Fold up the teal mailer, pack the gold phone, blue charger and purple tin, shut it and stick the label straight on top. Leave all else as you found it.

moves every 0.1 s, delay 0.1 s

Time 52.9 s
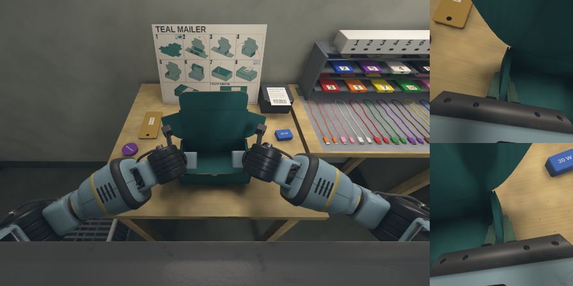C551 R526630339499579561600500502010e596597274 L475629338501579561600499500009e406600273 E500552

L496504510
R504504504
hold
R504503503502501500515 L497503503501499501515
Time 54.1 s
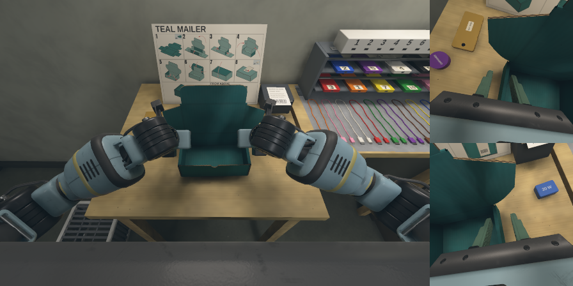C552 R531611342500579562600499501041e599590279 L470610341500579561600499501037e404593278 E500552

R549493504491497500500 L449493502491500500500
R555499506489496499522 L444499505487500500521
R553502510489496499500 L450501512488500500500
R546506513490496499510 L462504519489500499517
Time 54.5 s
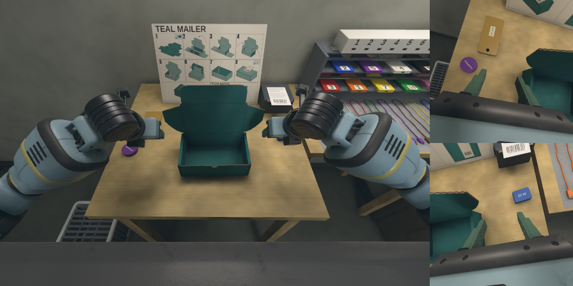C552 R551606343498586552600499506074e614582273 L449606342500586551600500501071e390586273 E500552

R533511520491497499500 L476509530489500499500
R520517526492497500500 L486513540489499500512
R509521526494498500500 L494514544489499500500
R504522522497499499500 L499513544490500500500
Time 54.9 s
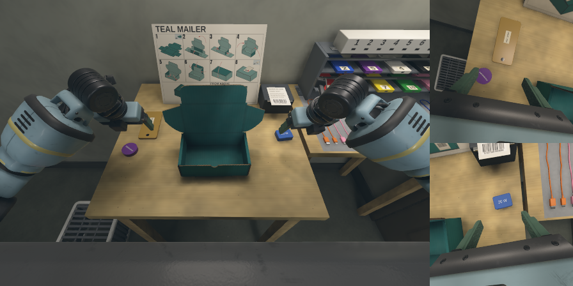C551 R566611351496592539599500512084e617578273 L437609354501593536600499501097e390582278 E500552

R502518515 L501514540492500500500
R501509507500500500500 L500517535496500501500
L500516525499500501500
L500509512
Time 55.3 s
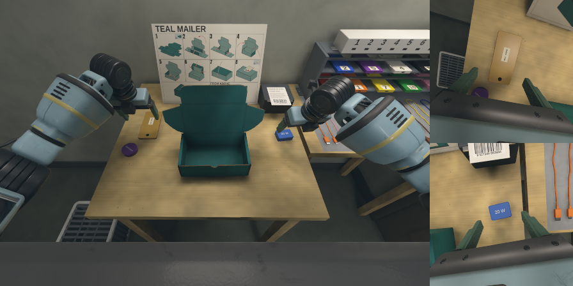C552 R568618358496593536599500513084e613579275 L437615372501597524600499501097e404576290 E500552

hold
hold
R500500500
hold
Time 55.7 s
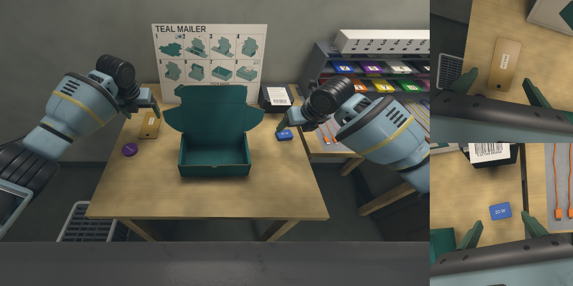C552 R568618358496593536599500513084e613579276 L437617375500597524600499501097e407576291 E500552

hold
L501501501
R499499499
hold
R500500500
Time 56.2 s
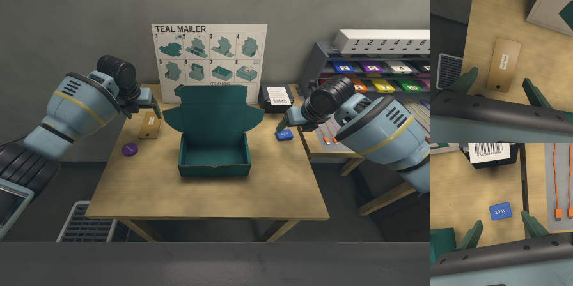C552 R567617358496593536599500513084e613579276 L437618375500597524600500501097e407576291 E500552

hold
R500503501 L500503501
R498520507499500500500 L502521506
R496539513 L503541511
R496538512 L503540511
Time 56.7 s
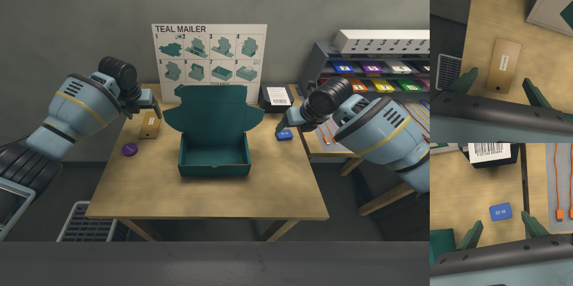C551 R567621359496593536599500512084e612580276 L437621377500597524600500501097e409577292 E500552

R498523508500500500464 L501523507500500500464
R500509503 L500508503
hold
hold
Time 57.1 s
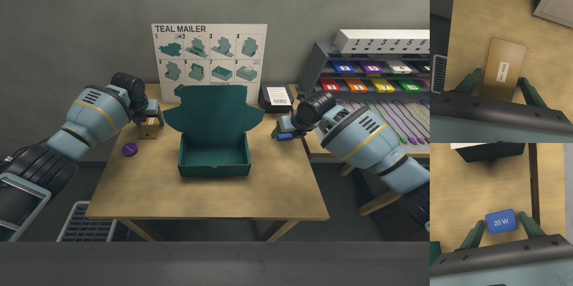C552 R566632363496594535599500512069e607584277 L438632380500597524600499501077e414578293 E500552

hold
hold
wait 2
R500498500 L500501499
R500479492500502500500e510491498 L500485491e485498495
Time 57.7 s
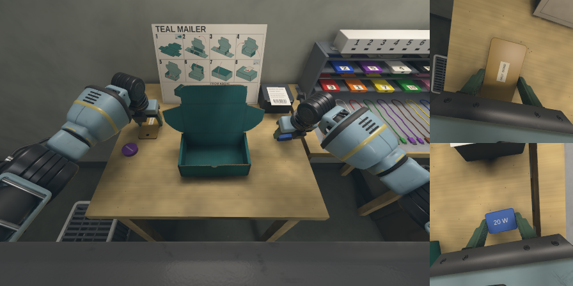C552 R566632362496594535599500513057e608584277 L438632380500597524600499501071e414578293 E500552

R500456480500503500500 L500467481500502500500
R500448467500505500500 L499460468501511500500
R499456456500506500500 L499469456500521500500
R495470450500506500500 L498476449499530500500
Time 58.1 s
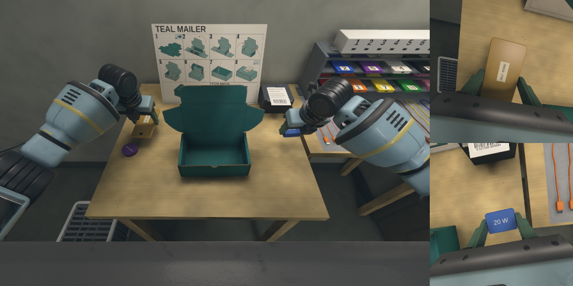C552 R566615352498593536600500507057e614580275 L438620369503597525600500490071e404579289 E500552

R492481449499505500500 L499478446499535500500
R493491465 L501481446499536500500
R498497486 L503482448499536500500e467491476
L511485456499533500500
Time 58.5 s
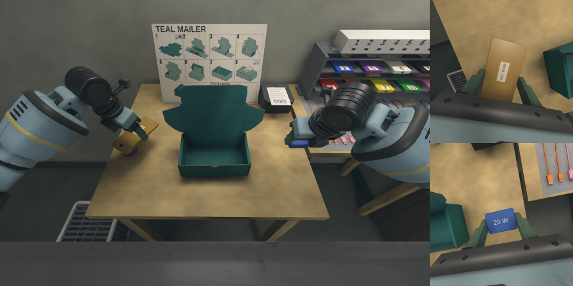C551 R563608335500593536600500501057e620579269 L438612347514597520582500443071e387579277 E500552

R500501500 L522489464499530500500
L537493473499531500500
L549495480500535500500
L556497488500537500500
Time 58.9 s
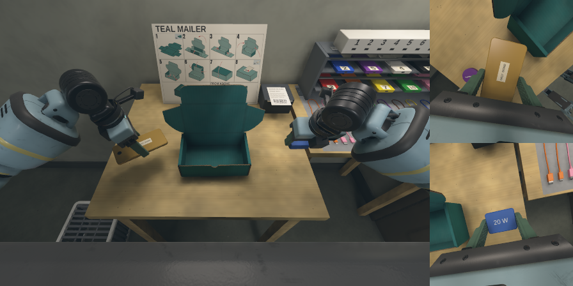C552 R563608335500594535600500501057e621579269 L450608332521597511546500411071e383577274 E500552

L558498496500536499500
L559500502499526499500
L558500507500513500500
L558500509501505500500
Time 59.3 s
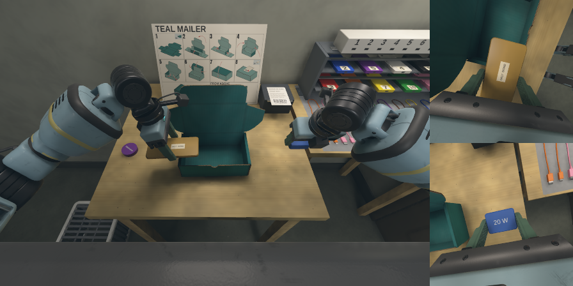C552 R563608335500594535600500501057e620579268 L475607330524597500503499400071e399578286 E500552

L557502509
R500500500 L549508510
L538513511
L521510508
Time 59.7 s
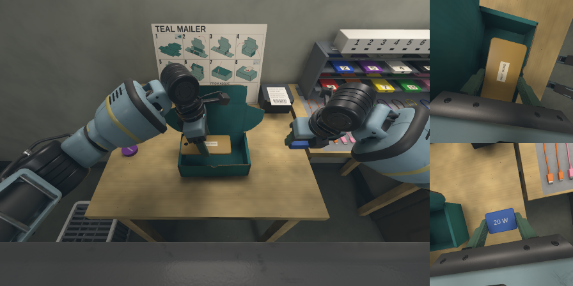C552 R563608335500594535600500501057e620579268 L498610335524597500500500400071e420578295 E500552

L507503503
hold
L499499500
hold
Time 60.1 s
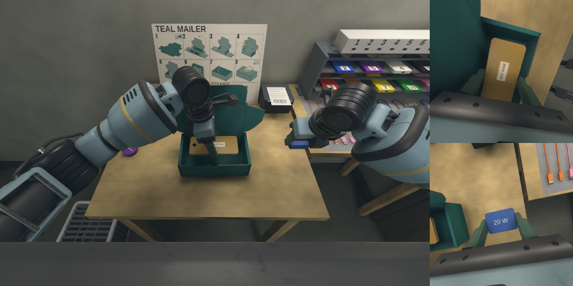C552 R563608335500594535600500501057e620579269 L502611336524597500501500400070e425578296 E500552

hold
L500516500
L499532500
L499539500
L500535501
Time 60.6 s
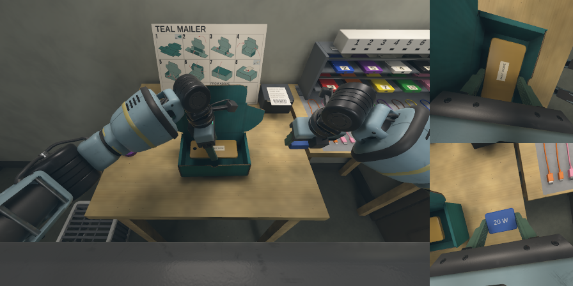C552 R563608335500594535600500501057e620579268 L501618336524597500501500400070e425581294 E500552

L500528500499500500500
L500518500
L500509500
L500506499500499500510
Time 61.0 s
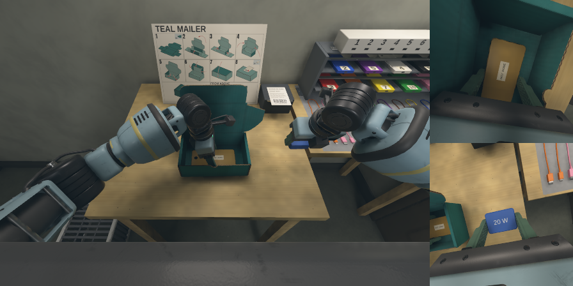C552 R563608335500594535600500501057e620579269 L501630336524597499501499400071e426586291 E500552

L500506499500499500508
hold
hold
R495499501 L500497500
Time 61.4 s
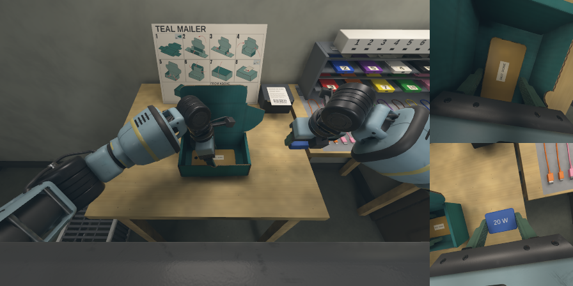C552 R563608335500594535600500501057e620579269 L501631336524597500502499400078e426586291 E500552

R472500503e482504516 L498475497
R447500504e463508530 L494452494500499500500
R435499504 L484447494501494500500
R433501503 L474457495501487499500e475487502
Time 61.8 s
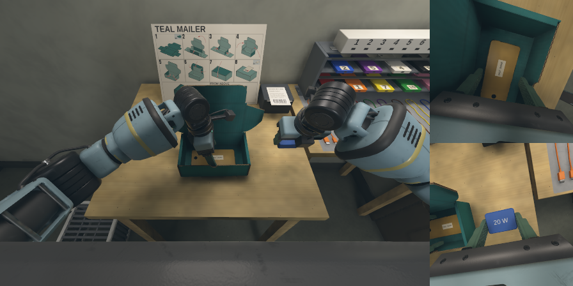C552 R551608336499594535600500501057e612581275 L500621335524597500502500400079e423583293 E500552

R434501502501500500500 L463469499501476498500
R437503501 L453481503501467498500
R448510501 L445492506502462498500
R462519500 L440498508503459498500
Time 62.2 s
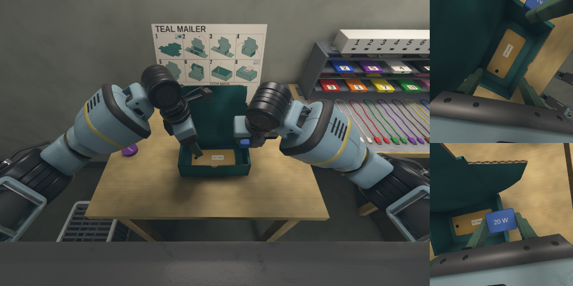C552 R523609337500593536600500501057e589584288 L485606334525596511535501407079e410580290 E500552

R477535500e484512496 L439500508502458498500
R488546500e494515491 L440500508502458498500
R495539500 L440501509503458498500
R499523500 L440502508503458498500
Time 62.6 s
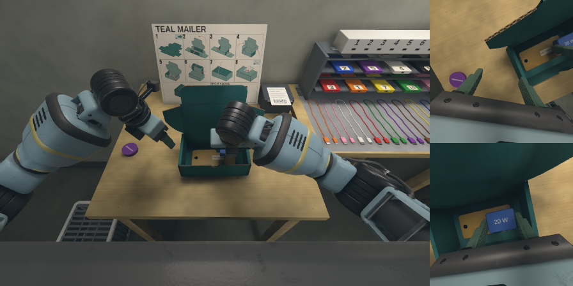C552 R511623337500593536600499501057e580589287 L459606338516595527584502445079e393582279 E500552

R500509500 L443507507502460498500
R501504499500501500510 L449515505502464499500
R501504499499501500508 L459525503501478499500
L471530501501492500500
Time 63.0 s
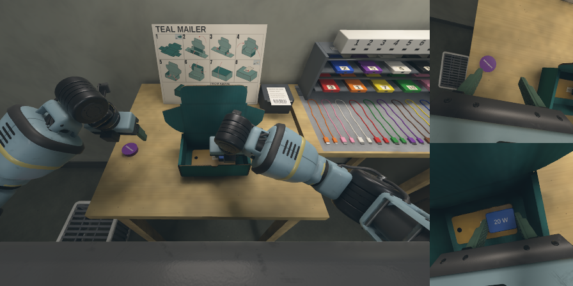C551 R511628338500593537600500501061e580592286 L434609342499594535600500502079e384584270 E500552

L484520500
L495507499
hold
hold
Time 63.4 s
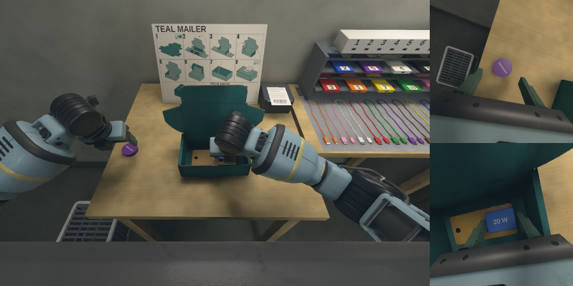C552 R511629337500593536600500500065e580592285 L426618342497593536600499510079e380585264 E500552

hold
hold
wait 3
L500499500
hold
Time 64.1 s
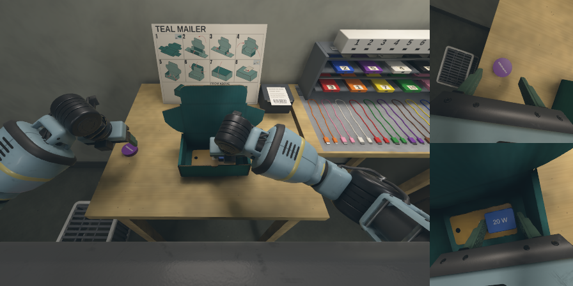C552 R511629337500593536600500500065e580592285 L426618342497593536600500509079e380585264 E500552

hold
hold
R502477496 L501523510
R505455493500498500500 L501542518499500500500
R513452493501491501500 L501538515
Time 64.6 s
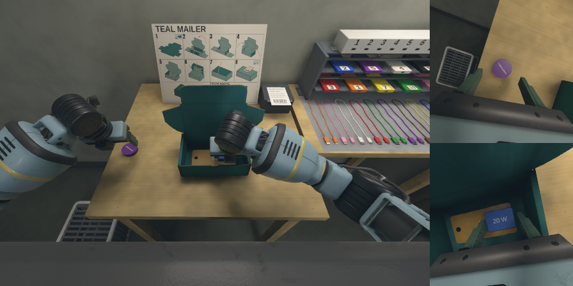C552 R511625337500593536600500500065e580591286 L426621344497593536600500510079e381586264 E500552

R522461494502481503489e537483500 L500522509500500500465
R530468498504470505500e553482490 L500509503
R534472501506463506482e560482481
R536476504506460506500 L500501500
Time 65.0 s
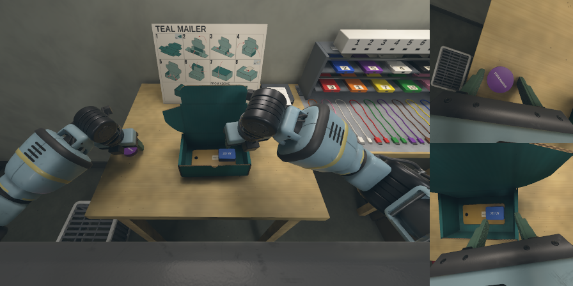C552 R520607334486592538596504528054e594584286 L426632348497594535600499509063e385590265 E500552

R536479506506460506491e553477477 L500499500
R534480508506461506500e544472480 L502482496500501500500e494493502
R532480509506463506496e530477484 L505461491500502500500e491486504
R527481513506465506500 L511452491501504500500
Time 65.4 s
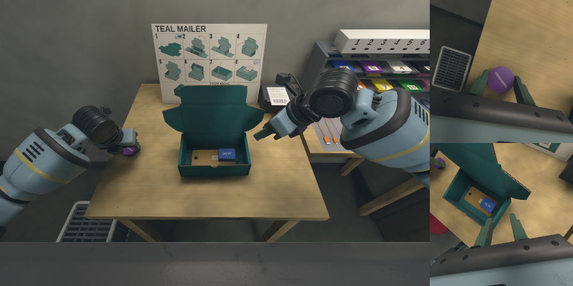C552 R535597336457586528563506577036e617573276 L426629347497594535600500509053e384589265 E500552

R521488518505467505500 L519457491500506500500
R512493527505470504500 L528467492499507500500
R503497534504473504500 L535479491499507500500
R498500532503478503500 L541489489500508500500
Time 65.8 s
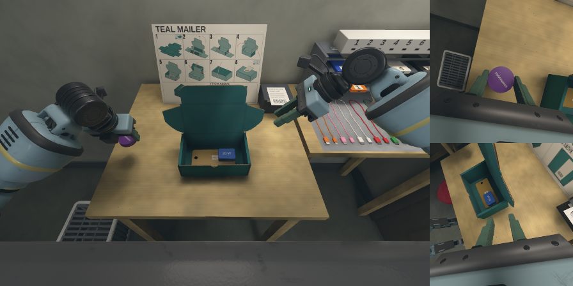C552 R545591345440580509519503598032e617569278 L434611343500593536600500501053e384584270 E500552

R497500518502488501500 L549494487500509500500
L556497487500509500500
L560499490500509500500
L560500496500508500500
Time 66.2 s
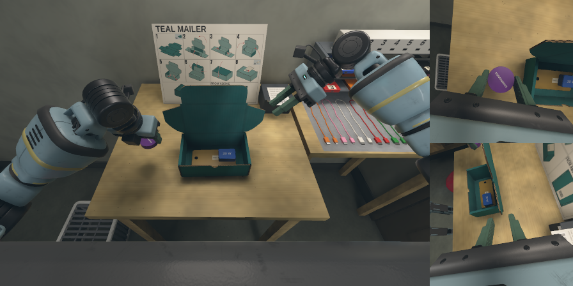C552 R544591353437578498498501600032e609568286 L455607337504593535599500488053e395587277 E500552

L560501501e543501523
L557504503500502499500
L549510502
L536513501500500500500
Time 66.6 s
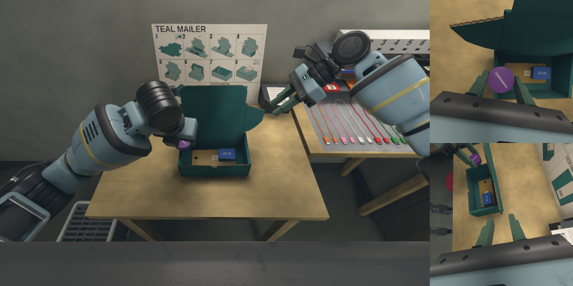C552 R544591353437578499499500600032e609568286 L481608337507594535598500480053e414588287 E500552

R500500500 L518508500
hold
hold
hold
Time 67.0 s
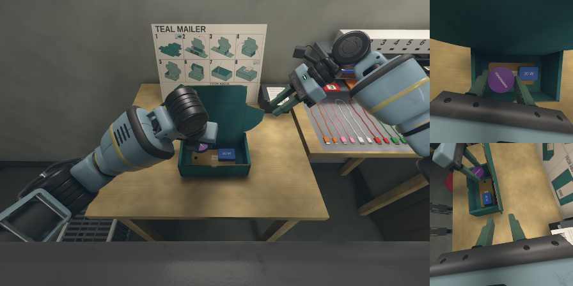C552 R544591353437578499499500600032e609568286 L491611337507594535598500480053e422589288 E500552

L500500500
hold
hold
hold
L500514500
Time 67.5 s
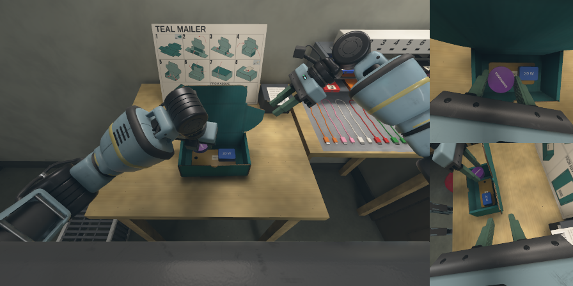C552 R544591353437578499499500600032e609568286 L491611337507594535598500480053e422589288 E500552

R501500500 L500527500
L499533500
L499530500501500500500
L500525500
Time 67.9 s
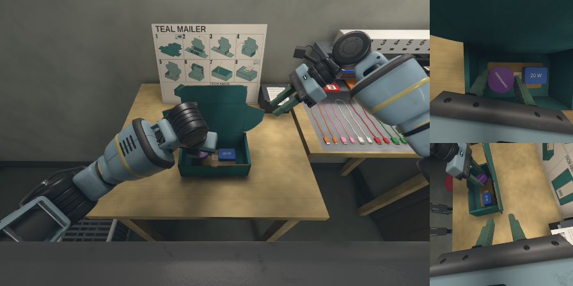C552 R545591353437578499499500600032e609568286 L491623337507594535598500480053e421593285 E500552

L500518500
L500509500
L500503500500500500510
L500502500500500500507
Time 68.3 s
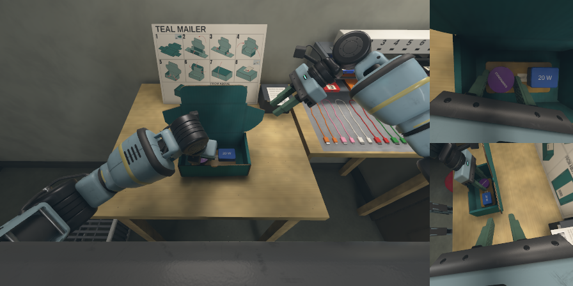C552 R545591353437578499499500600032e609568286 L491629337507593535598500480053e420596283 E500552

hold
hold
L500497499
L498476496
L494452493500502499497e492484512
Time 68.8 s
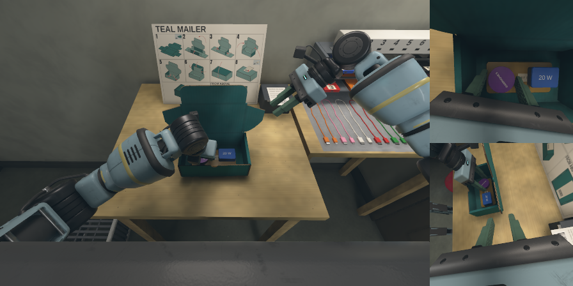C552 R545591353437578499499500600032e609568286 L491628337507593535598500480060e420596282 E500552

L484448493502512497500
L472457494504523496490
L462465498505534494500
L457469502506540493490
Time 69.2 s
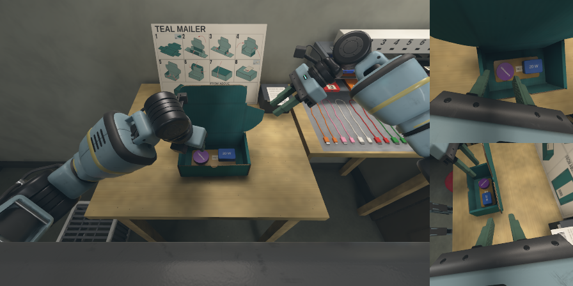C552 R544591353437578499499500600032e609568286 L484609334517592536593497463047e410589284 E500552

L458473505506540492500e443474478
L461476506505538492500
L465478510505536493496
L471482516505534493500
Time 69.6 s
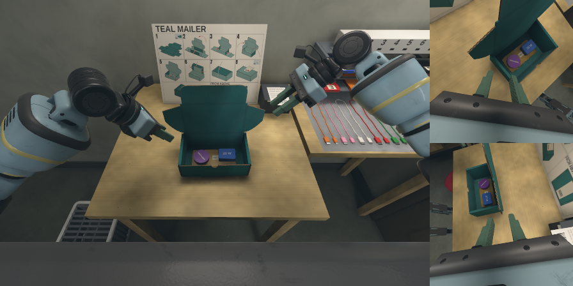C552 R545591353437578499499500600032e609568286 L466596336546585525557494418037e386579276 E500552

L480487525505530494500
L491494534505527495500
R500500500 L499498537504523496500
L501500523502514498500
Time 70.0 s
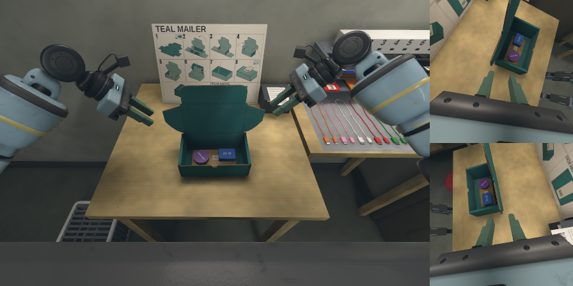C552 R545591353438578499499500600032e609568286 L457590347561579507514498401033e387574280 E500552

L501500507
L500501500501501500500
hold
hold
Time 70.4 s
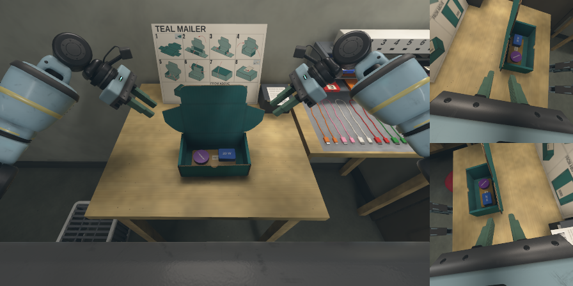C552 R544591353438578499499500600032e609568286 L457590353563577500501500400033e393572285 E500552

R486518501501500501496 L516518500501499501496
R473534500502500501488 L528534500501499501488
R477530499 L523530500
R489512501500501500480 L511513501501500500480
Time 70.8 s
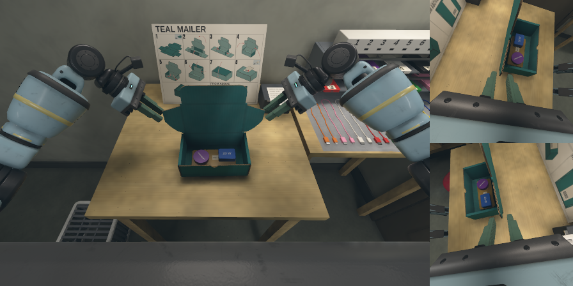C552 R539599353437578500499499600020e606572286 L463598352563578501501500400021e395576285 E500552

R496504500500500500500
L501502499
R499502500 L501501500
R499502499500503500500 L501501500500497500500
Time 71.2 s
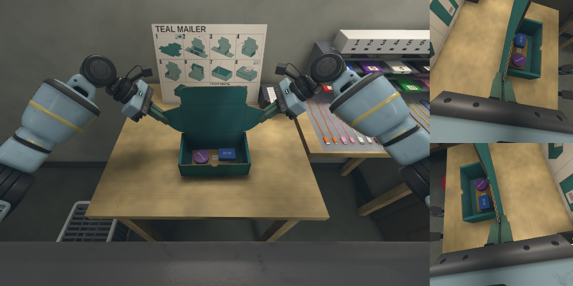C551 R536602354437577500499499600002e605573286 L466601353563578502501501400002e397578285 E500552

R499503494502515500500 L502502495501485500500
R498503489504528500500 L502502489503472500500
R496504485504534501500e525518469 L504503485505466500500
R494505485504536502500e511529470 L506504485505464499500
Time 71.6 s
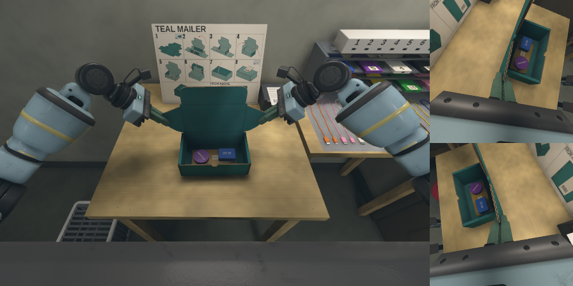C552 R536602351438577516520496598002e611576280 L466601350561577517523504403002e391581279 E500552

R493505486504537502500e500531475 L508505486504463498500
R491506487504537503500e492529482 L510505487504463497500
R489506489504538504500 L511506489504462497500
R488506491504539505500 L513506491504461496500
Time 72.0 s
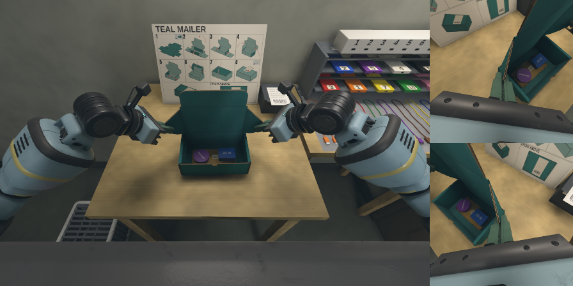C551 R533603344454572552569491572002e613588268 L469602344544572553571508430002e388589269 E500552

R487507493504540506500 L514506492505461494500
R486507494506540508500 L514506494507461493500
R488508494509535508500 L513508494509465492500
R492510494513526507500 L509509494513475493500
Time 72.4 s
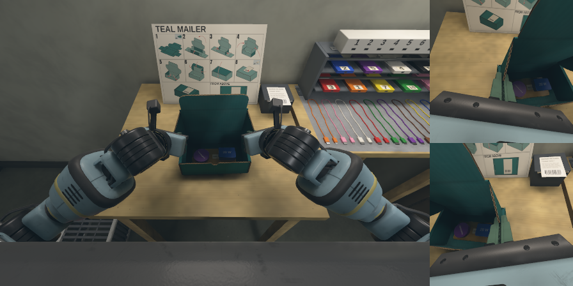C552 R527604340486563577598496521002e596603266 L475604340511563577598504482002e406603268 E500552

R497513494519515505500e491518477 L504513494520486496500
R501517494527505501500e512512469 L500516494527495500500
R503516493526500499500e518508470 L498516492526500502514
R503509495515499498500 L498509493515501502500
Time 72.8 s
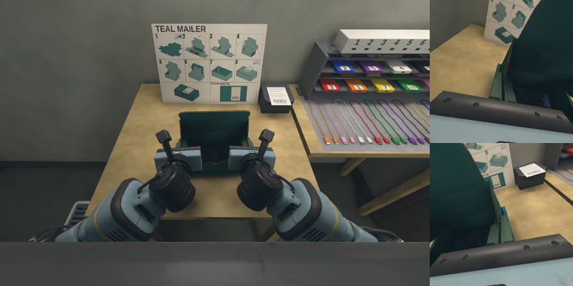C552 R524609338502537593600503497002e591611256 L478608337496537593600497506002e411611258 E500552

L500500489499500501514
L500491474482499500500e508501504
L496485468471502503500e510499509
R500500500501501500500 L483478483471512513500e497487521
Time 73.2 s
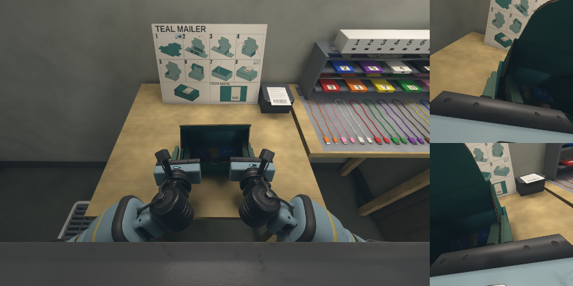C552 R525611336501525597600502499002e593612252 L477609330496536593600498505020e410613254 E500552

L473472501475520521500e483473535
L477467509477523523500e488464548
L487461511478523522500e500457555
L496458511480525519500e500449554
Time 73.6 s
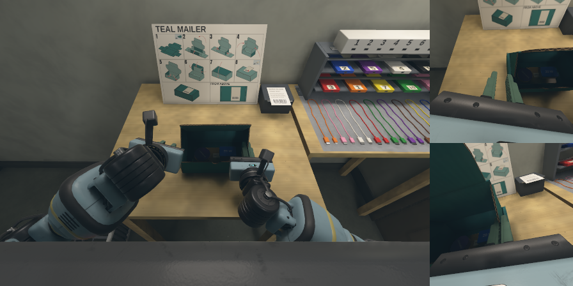C552 R525611336502525597600502498002e593612252 L469597328502568573595522477020e407603268 E500552

L502457511482529514500e494443546
L507461511484531509500e491444534
L515469511487533502500e488450523
L525481510488535496500e487457515
